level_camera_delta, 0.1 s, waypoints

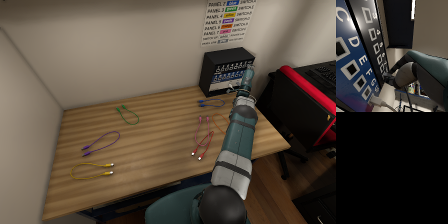R 500 544 842, 45 -4 89, -2 -100 -4, 2, tips 15 34 123, 16 58 126, 6 44 63. Base. Head -15 49. Camera 1562, 0 75 66, 100 0 0

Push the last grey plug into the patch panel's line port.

R500500500499501500510t500491500i499509499m500500502 B500500500
